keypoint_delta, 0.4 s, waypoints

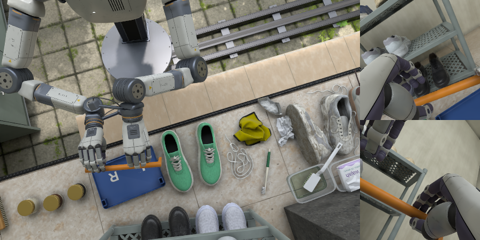R -257 855 -47, 20 23 -95, 2 -97 -23, 13, tips 14 32 124, 21 59 125, 4 60 125, -12 60 122, -28 57 109. L -148 809 -11, -7 88 -48, -19 46 87, 37, tips 15 -21 124, 21 -73 126, 4 -73 125, -13 -73 122, -28 -76 109. Base. Camera 1066, 0 99 13, 100 0 0

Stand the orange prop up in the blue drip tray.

R500500500500487497500512503t501519494i500489496m500496498r500497499l500500500 L469489486504506519494506506t500501500i500499500m500501500r500500500l501500500 B500500500
